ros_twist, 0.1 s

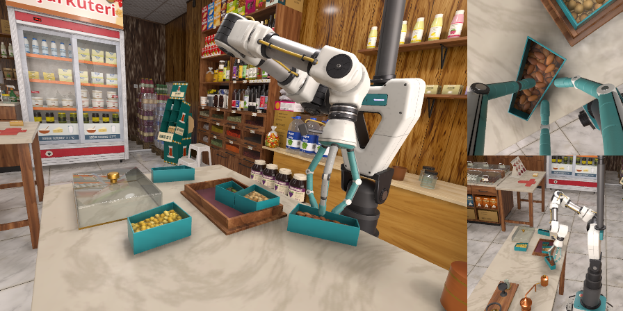R 346 95 47, 20 10 -97, -87 -44 -22, 35, tips 0 -24 200, 21 12 200, -21 12 199. Base. Camera 801 405 277, -52 -82 -23, -85 53 6

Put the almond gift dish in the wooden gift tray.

twist: {linear: {x: -0.001, y: -0.001, z: -0.009}, angular: {x: 0.00, y: 0.00, z: 0.00}}
gripper: {position: 0.036}
thumb: {thumb_x: 0.000, thumb_y: 0.000, thumb_z: 0.000}
index: {index_x: 0.000, index_y: 0.000, index_z: 0.000}
middle: {middle_x: 0.000, middle_y: 0.000, middle_z: 0.000}
cmd_vel: {linear: {x: 0.000, y: 0.000}, angular: {z: 0.00}}
